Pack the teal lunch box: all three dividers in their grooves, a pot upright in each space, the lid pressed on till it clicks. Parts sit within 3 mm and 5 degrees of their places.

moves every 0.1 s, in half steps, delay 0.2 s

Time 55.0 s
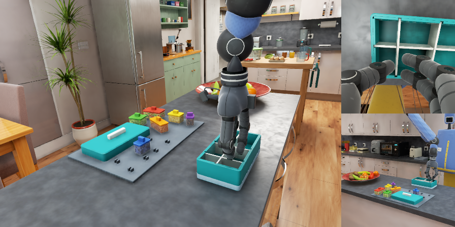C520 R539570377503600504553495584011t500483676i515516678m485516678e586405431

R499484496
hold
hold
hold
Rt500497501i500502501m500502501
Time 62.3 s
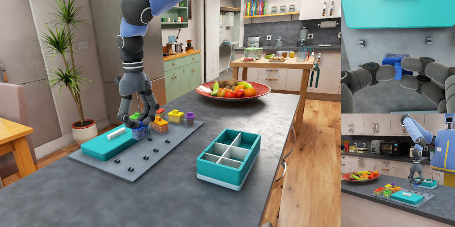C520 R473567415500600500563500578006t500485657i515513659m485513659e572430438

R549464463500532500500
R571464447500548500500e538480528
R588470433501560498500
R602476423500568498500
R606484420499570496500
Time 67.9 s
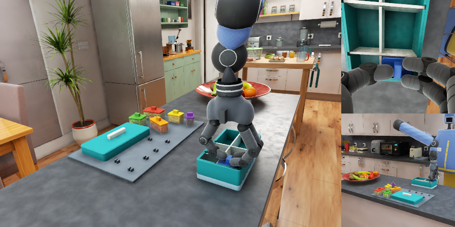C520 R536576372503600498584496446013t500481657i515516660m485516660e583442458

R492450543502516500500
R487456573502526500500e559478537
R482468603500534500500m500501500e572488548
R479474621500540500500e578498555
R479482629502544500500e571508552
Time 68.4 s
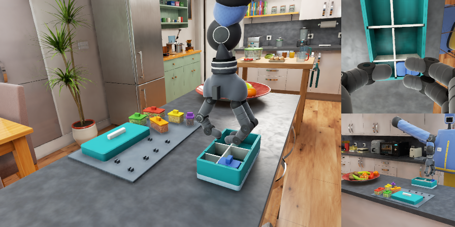C520 R534565384502600498576497435017t500479658i515519660m485519660e592436463

R478488629502544501500e565512546
R476494629504544501500e558512541
R478498627504544501500e550516535
R476500628504546501500e543518531
R478504629504544501500e538522528
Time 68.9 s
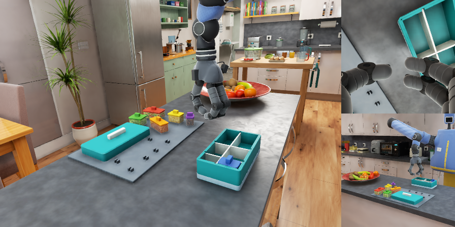C520 R527562419501600497545497411018t500479658i515519660m485520660e611436476

R477508631504544501500e531524525
R478514627504544501500e520530522
R481518614504540501500e511530518
R483524597504534501500e503530514
R485528574504526501500
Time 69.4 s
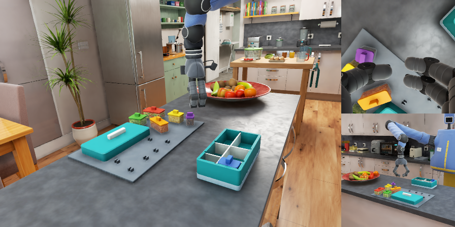C520 R521564453501600498506498400018t500479658i515519660m485520660e620442483

R488528552502518501500
R495524528502510501500
R499518513
R500508500502502500500
R500502498
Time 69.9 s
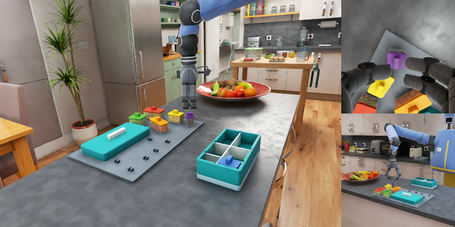C520 R518572469500600499488499401018t500479658i515519660m485520660e621449486

hold
hold
R500508498502500501500
R498518499
R498530499
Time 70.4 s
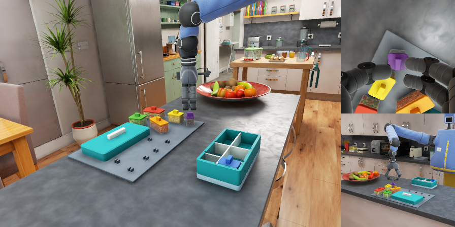C520 R518573469500600500488500401018t500479658i515519660m485520660e620450486

R497532497
R497526497
R499514496
hold
hold
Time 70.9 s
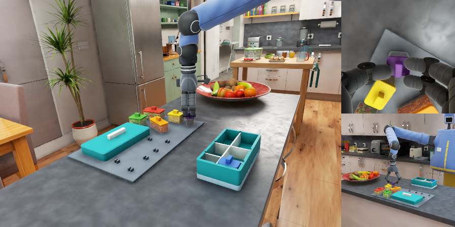C520 R518580469500600500488500401018t500479658i515519660m485520660e619454487

R500498498
R500498498
Rt500504500i500496500m500496500
Rt500505500m500495500
Ri500496500
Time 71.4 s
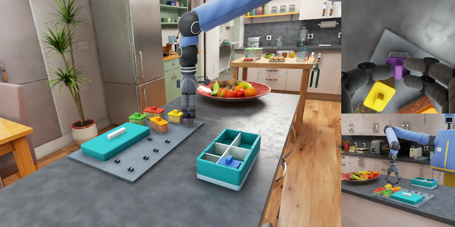C520 R518581469500600500488500401018t500479658i515519660m485519660e619455487

Rt500504500i500495500m500495500
Rt500498500i500500501m500495500
Rt500503497i500497498m500496498
Rt500509493i500493495m500493495
Rt500515491i500489493m500491493
Ri500490495m500491495
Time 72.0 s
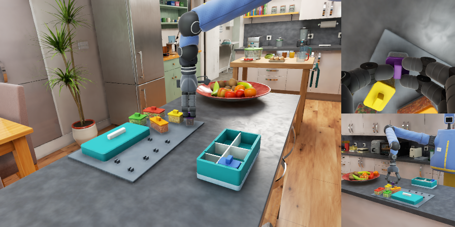C520 R518581469500600500488500401009t500482658i515515660m485513660e619455487

R499486496i500489495m500490495e499490496
R499472496t500513493
R499450496m500489494
R501436498
R501440498
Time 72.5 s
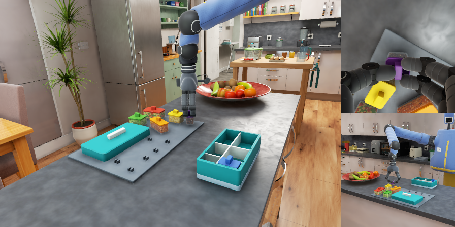C520 R518579469500600500488500401006t500485657i515514659m485513659e619453486

R501458498
R500478498
hold
hold
hold
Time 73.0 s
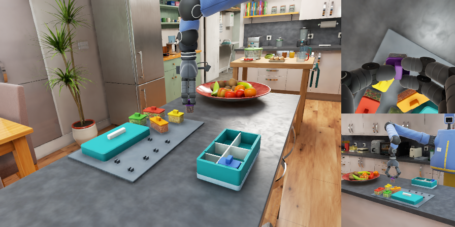C520 R518567469500600500488500401006t500485657i515514659m485513659e621446485

R500486492500498500500
R501476485500496500500
R502464467500490500500
R504458441500480500500e497470486
R504456410500468500500e491464482
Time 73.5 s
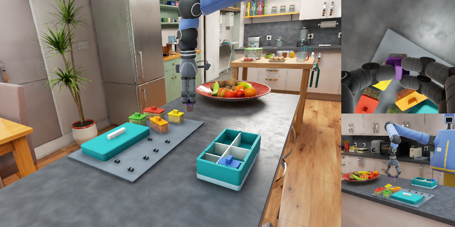C520 R518565468500600500489500401006t500485657i515514659m485513659e621445485

R507460387500460498500e482466478
R507468372498456499500e473472476
R506476367498454499500e469476475
R506484365498452499500e462480472
R507488364498452499500e455482468
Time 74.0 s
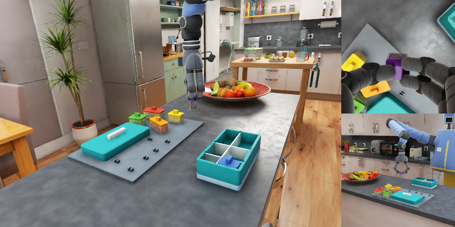C520 R520555445500600500518500402006t500485657i515514659m485513659e619436479

R507494364497452497500e450486465
R507498364495452497500e445490462
R507504364495454497500e440494459
R506508369498454499500e437496456
R507516381498458499500e437504456
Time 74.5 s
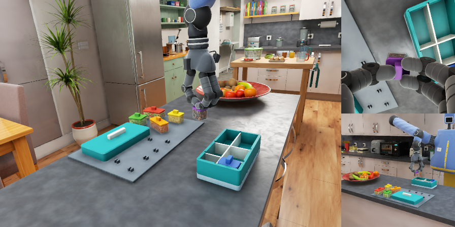C520 R522553411501600499558499418006t500485657i515514659m485513659e606430470

R506522400498464499500
R503528423498474499500t500512494m500488494
R503532448498482499500
R503530472498490500500
R501522487
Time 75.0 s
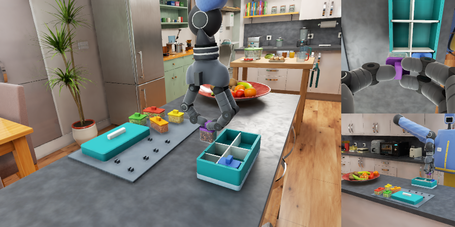C520 R524558383503600499582497443006t500485657i515514659m485513659e591430458

R499510496500500500500
hold
hold
hold
R501500498
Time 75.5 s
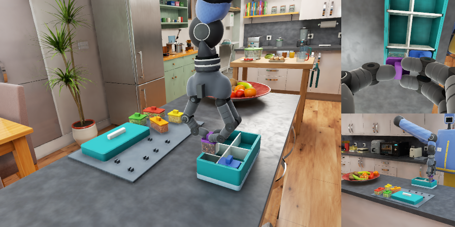C520 R524563379503600498585496447006t500485657i515514659m485513659e587433457

R500504498
R500508498498500500500
R499510496
R500510498
R499510496
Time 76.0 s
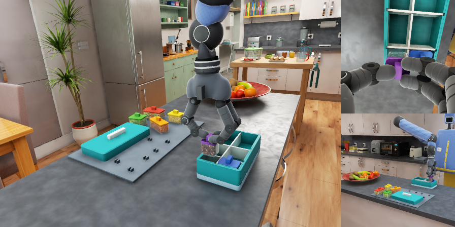C520 R524565379503600497585496447006t500485657i515514659m485513659e587435457

R499510496
R500510498
R500510498
R501510498
R501510498e499506502
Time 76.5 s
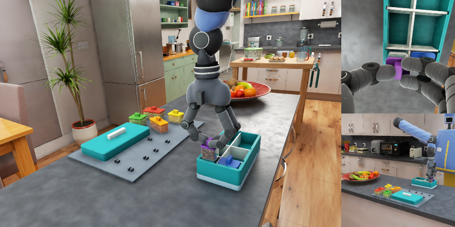C520 R524568379503600497585496447006t500485657i515514659m485513659e586437458

R501510498e498504500
R499510496
R499510496
R499510496
R500510498
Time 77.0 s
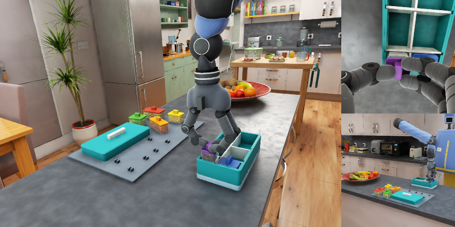C520 R524571379503600497584496447006t500485657i515514659m485513659e585438458

R500510498
R501510498
R501508496
R501508496
R499510496
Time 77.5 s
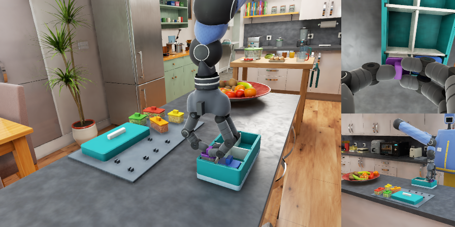C520 R524574379503600497585496447006t500485657i515514659m485513659e584441458

R500510498
R500510498
R500508498
R499506496
hold
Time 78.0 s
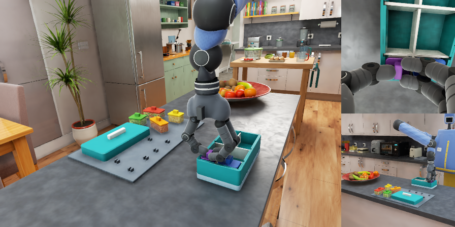C520 R524577379503600497585496447006t500485657i515514659m485513659e583443458

hold
Rt500510495
Rt500505498i500495498m500495497
Rt500499500i500500501m500500501
Rt500498500i500502500m500502500
Rt500498500
hold
